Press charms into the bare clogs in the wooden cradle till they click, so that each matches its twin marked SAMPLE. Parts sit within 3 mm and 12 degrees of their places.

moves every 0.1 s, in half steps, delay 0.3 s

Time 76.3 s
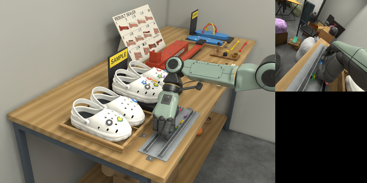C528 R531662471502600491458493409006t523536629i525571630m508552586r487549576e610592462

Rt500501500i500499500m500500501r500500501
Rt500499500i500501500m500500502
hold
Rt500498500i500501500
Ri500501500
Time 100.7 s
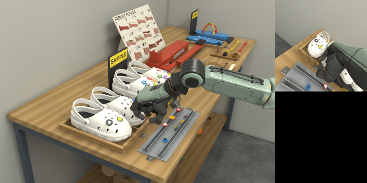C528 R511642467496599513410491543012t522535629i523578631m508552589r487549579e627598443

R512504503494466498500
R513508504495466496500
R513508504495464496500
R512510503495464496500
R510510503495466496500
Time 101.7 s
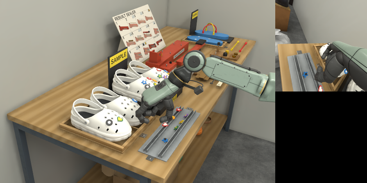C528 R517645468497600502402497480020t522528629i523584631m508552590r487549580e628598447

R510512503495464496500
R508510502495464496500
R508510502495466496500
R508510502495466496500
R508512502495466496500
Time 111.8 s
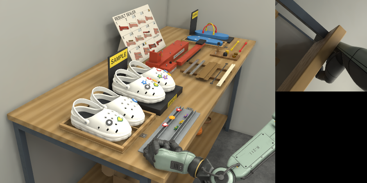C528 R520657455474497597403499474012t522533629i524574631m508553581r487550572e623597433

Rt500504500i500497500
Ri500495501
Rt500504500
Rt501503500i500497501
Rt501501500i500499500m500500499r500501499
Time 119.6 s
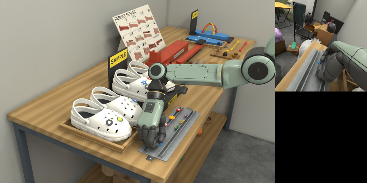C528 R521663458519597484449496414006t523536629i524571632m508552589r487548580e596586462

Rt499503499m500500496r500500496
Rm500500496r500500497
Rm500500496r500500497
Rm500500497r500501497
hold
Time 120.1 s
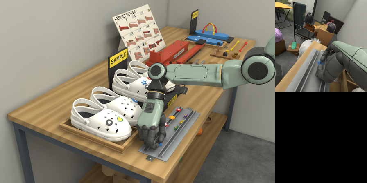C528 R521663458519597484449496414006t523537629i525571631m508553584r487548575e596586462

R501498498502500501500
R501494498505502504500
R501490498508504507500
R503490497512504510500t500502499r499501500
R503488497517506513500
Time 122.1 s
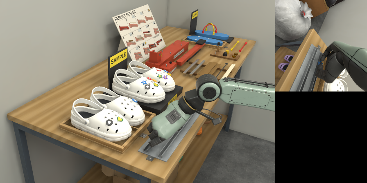C528 R521655458474580554423517438006t523536629i525571631m508553581r487550572e641599442

R501498498524508517500
R501498498524508517500t500502499i500497499
R500498500524508517500m500500501
R500498500522508517500r500499501
R499498502522508517500t500503499
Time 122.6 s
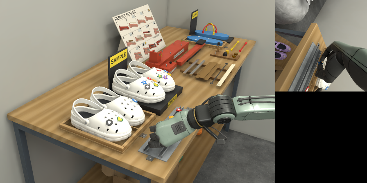C528 R521653458468558575415517450006t523536629i525571631m508553580r487550572e648599442

R499500504524508517500t500502499m500500501
R499504504526510518500
R498506501526510518500
R498508501528510519500
R497510503527510521500
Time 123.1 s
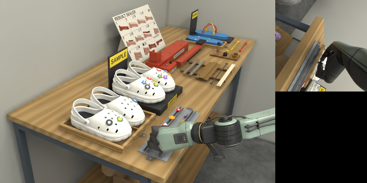C528 R521652459466535588409512460006t523536629i524571631m508553581r487549572e647599442

R498516501524510519500t500503499
R498518501521508514500i501496498
R499516502518506511500m500500499r500501499
R500514500512504508500
R500512500507502504500
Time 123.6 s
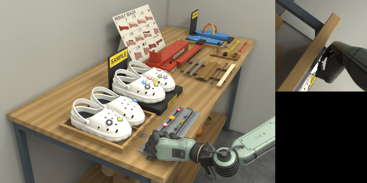C528 R520654460471506596404503471006t523537629i524571631m508553581r487549572e636599439

R500508500
R499504502500502500500
hold
hold
hold
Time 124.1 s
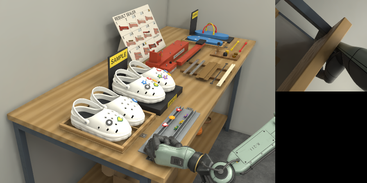C528 R520656460474497596404499474006t523536629i524571631m508553581r487550572e626598435

R505502489t500502499i500498499
R509500476t500501500i500499500
R508498471t500499500i500501500
R507496469
R508492471t500498500i500502500
R507488477t500496500i499507500m500500504r500499504
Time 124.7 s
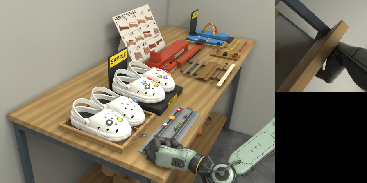C528 R521656457474497597403500474006t523536629i524571631m508553581r487550572e626598434

R504490487496500499500t500493500i499509500m500500506r500498506
R502490494493498496500t499491501i498511499m500500507r500499506
R501490498487496494500t499495500r500499504
R502486501482496491500t499499499m499500503
R502482501476494489500t500502499i500501500
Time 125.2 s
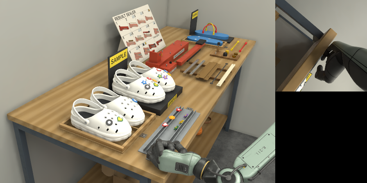C528 R523654450474498597403500474014t523532629i523577631m508552584r487549575e628598434

R502480501470492487500r500500501
R501480502469492485500
R501480504469492485500
R500482506469490485500
R500484506469492485500
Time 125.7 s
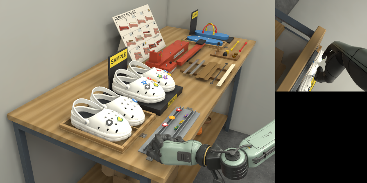C528 R523651450470520593405504469021t522528629i523584630m507552589r487548579e640599440

R500486508471492485500
R497488510470492487500
R499490512470494487500
R498492514471494485500
R498494514471494485500
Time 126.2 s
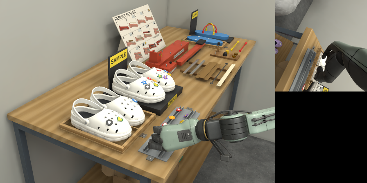C528 R523648451468550580409508459021t522528629i523584630m507552589r487548580e649599443

R496494513471492485500
R497498516471492485500
R497500516469492485500
R496500515467492484500
R494502515467492484500
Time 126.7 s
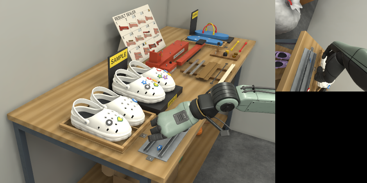C528 R523646454472574561413507451021t522528629i523584630m507552589r487548580e649599442

R494504515467492484500
R496506513468492482500
R496508513468492482500
R497512512467494484500
R497512510471494485500
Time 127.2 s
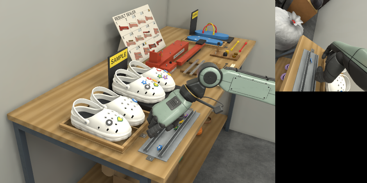C528 R522648457480592533418503443021t522528629i523584630m507552589r487548580e639599442

R498512508477494487500
R498510506480496490500
R499508504487498494500
R499506502493498496500
R499504502
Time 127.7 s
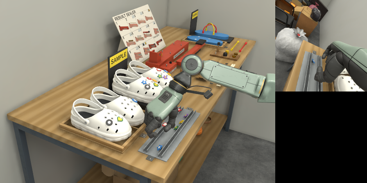C528 R522651459493600505423497437021t522528629i523584630m507552589r487548580e626598448

hold
hold
hold
hold
R503496505498504499500
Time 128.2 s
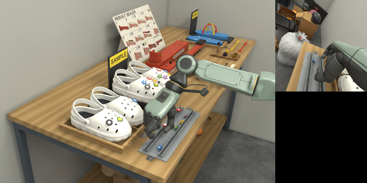C528 R521652459496600498423496436021t522528629i523584630m507552589r487548580e623597450

R506492514498508499500
R512490524500514500500
R515490534500520500500
R519488543500524500500
R523488550502530501500
R522492552502534501500
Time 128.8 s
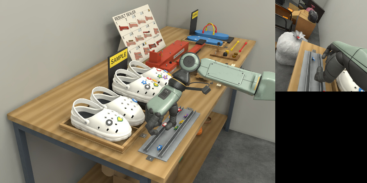C528 R523651463496600497418495443021t522528629i523584630m507552589r487548580e625597450

R524496553501534498500
R524498553501536498500
R522500552500536500500
R522502552502534501500
R524504553502534499500
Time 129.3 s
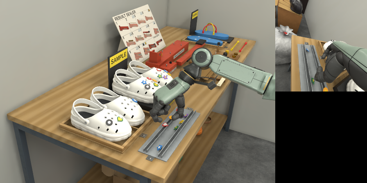C528 R530648477496600498405496470021t522528629i523584630m507552589r487548580e632599448

R524508553501534498500
R521512550502530501500
R519516543502524501500
R517514536500520500500
R511512526502514499500
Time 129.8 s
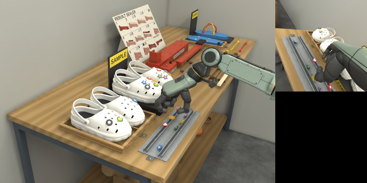C528 R536650492496600499400496503021t522528629i523584630m507552589r487548580e637599446

R508510517502508499500
R504506509500504500500
hold
hold
hold
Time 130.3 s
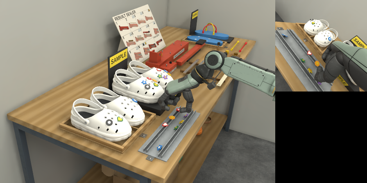C528 R540653500496600500402496517021t522528629i523584630m507552589r487548580e639599445

hold
R490518497
R483534495
R487532496
R494524498
R500516500
R500510500
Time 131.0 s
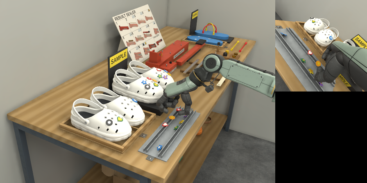C528 R538657500496600500402496517021t522528629i523584630m507552589r487548580e638599446

hold
hold
R500500500
hold
Rt500501500i500499500
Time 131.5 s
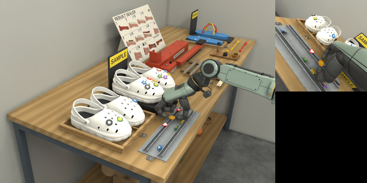C528 R537661499496600500402496517021t522528629i523584630m507552589r487548580e637599446

Rt500504500i501495500
hold
Rt500504500i500495500
Ri500495500
Rt500502500
Rt500502500i501495500
Rt500503500i501495500
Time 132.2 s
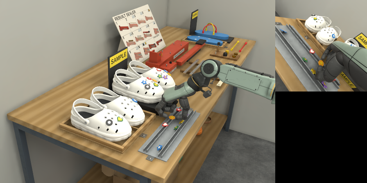C528 R537661499496600500402496517015t522532629i523580630m507552589r487548580e637599446

Rt500503500i501495500
Rt500498500i500495500
Rt500501499i500499499
Rt500503498i500499498m501500497r500500497
Ri500500499m501500496r500500496
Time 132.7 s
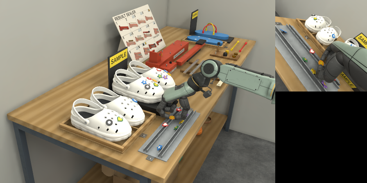C528 R537661499496600500402496517008t522535629i524573631m507552589r487548580e638599446

Rt500503499i500497499
Rm500500496r500500496
Rm500500496
Rt500501500r500501497
R500500500
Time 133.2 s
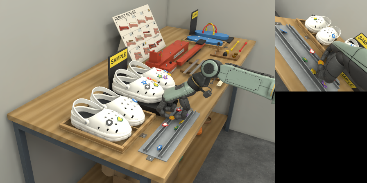C528 R537661499496600500402496517007t522537628i524573630m508552586r487548576e638599446

R500496500
R498488499m500501499r500501499
R494476498t500502500i500498500r500501500
R488464497499502502500t500502499m499500500
R478450491496502507500m500500501r500500501
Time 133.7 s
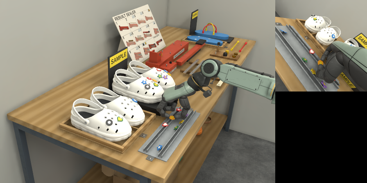C528 R537661499496600500402496517006t522537629i524572630m508552582r487549572e638599446

R468442489495502511500t500503499i500497499
R454440485494504513500
R443442481489506516500
R433450478488508519500
R424460474487508521500
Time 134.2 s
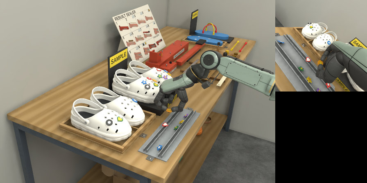C528 R532649498491600499402491519006t522537629i524571631m508553582r487550573e637599446

R419474472487508523500
R417486471487508523500
R419498472489506522500
R424510474490506520500
R436516477491506518500
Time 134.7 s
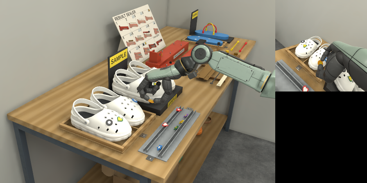C528 R512637491473596489407477527006t522537629i524571631m508553582r487550573e630598449

R449520481494506515500t501504499i501496499m500500499r500500499
R466520488495504509500
R479516492498502506500
R490508497t500503499i500497499
R498504499
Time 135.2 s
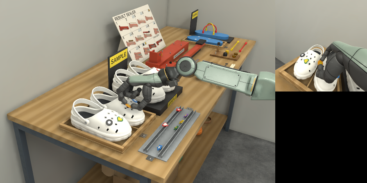C528 R491639484456588483414464535006t522537629i524571631m508553582r487550573e622597451

Rm500500501
Rr500500501
hold
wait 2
R488502490503500488500
R477504485509500478500
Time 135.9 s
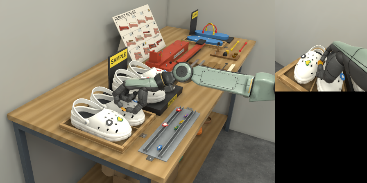C528 R488641483454587483415462536006t522537629i524571631m508553582r487550573e620596452

R482506489507500483500
R493508496
R498506499
R498502499
R498502499
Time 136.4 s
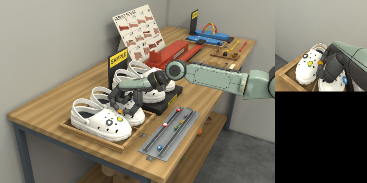C528 R486643481464592486411471535006t522537629i524571631m508553582r487550573e615595452

R496504499
hold
R498504499
hold
hold
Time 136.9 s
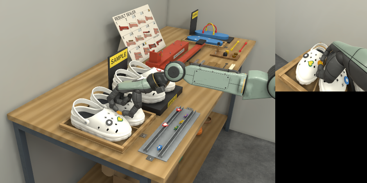C528 R485644480464592486411470535006t522537629i524571631m508553582r487550573e614595452

Rt501502499i501498499
Rt500501500i500499500
Rt500499500i500501500
hold
Rt500499500i500501500
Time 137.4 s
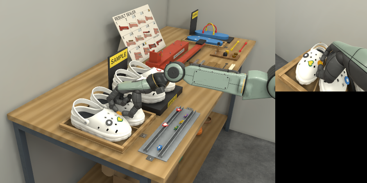C528 R485644480464592486411470535006t522537629i524570631m508553582r487550573e614595452

Rt500498500i500502500
Rt500496500i499504500
Rt500494500i498510500m500500502r500499502
Rt500492500i498514499m500499505r500499504
Rt500495499i498514499m500499506r500499505
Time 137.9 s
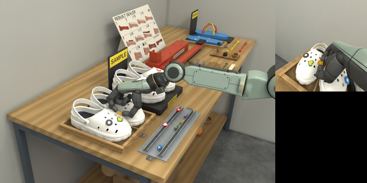C528 R485644480464592486411470535009t522535629i524572631m508553582r487550573e614595452

Rt500498499i499508499r500499504
Rt500501500i500500501m499500503
Ri500496501r500500502
Rt500501500
Ri500497500
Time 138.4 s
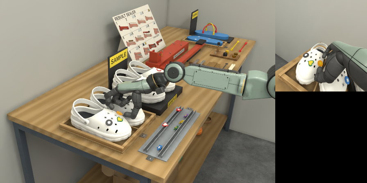C528 R485644480464592486411470535024t522527628i522588630m508552588r487548578e614595452

hold
Ri500499500
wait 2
R504492501
R510486501501500498500
R520492495507502492500
R527500487512504487500i500501500
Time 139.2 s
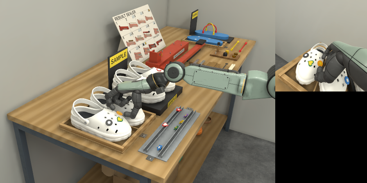C528 R485644480464592486411470535020t522528629i523584630m507552589r487549580e614595452

R528506481515504486500
R526510483515504486500
R514512489509502490500
R501514496504500495500
R499520498501500496500
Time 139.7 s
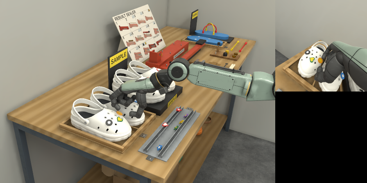C528 R491643478471596494410475535021t522528629i523584631m507552589r487549580e618596450

R501530496498500493500
R504542495496500491500
R506554495498498487500
R508564494498498485500i499500504
R509574492497498482500i499500506
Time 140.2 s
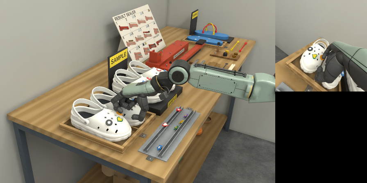C528 R492645477476597499409478535021t522528629i523584628m507552589r487549580e618596449

R510574493i499500508
hold
Ri498500510
Ri498500511
R510570493i498500512
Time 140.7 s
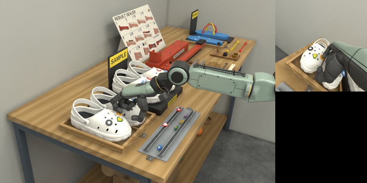C528 R492646477475597498409477535021t522528629i523585625m507552589r487549580e616595449

R510554495496500484500
R507536496497500489500i499500509
R502518499498498491500
R502500501499498496500i499501505
R504490501i499502503
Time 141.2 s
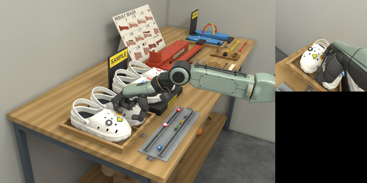C528 R493645477474596499410476535021t522528629i522584631m507552589r487549580e618596449

R506484502i499503501
R512484503501504496500i500502498
R522492504499508496500i500501495
R534498506499512496500i501500495
R545502509500516494500
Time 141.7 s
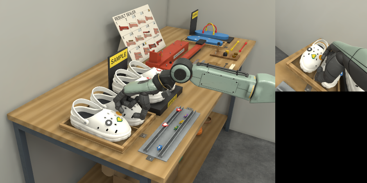C528 R494643477474597498409477535021t522528629i522584636m507552589r487549580e620597448

R559506511499522489500
R569508512500526487500
R573514513500530487500
R573520515498530487500
R569526514498528487500
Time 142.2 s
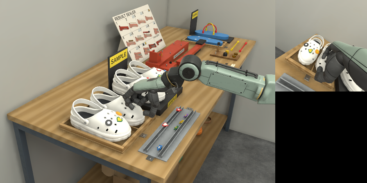C528 R505642480480598501414482547021t522528629i523584631m507552589r487549580e627598446

R564532515500528487500
R555532512501524490500
R545528509500518492500
R531522507500512494500
R519518506499506496500
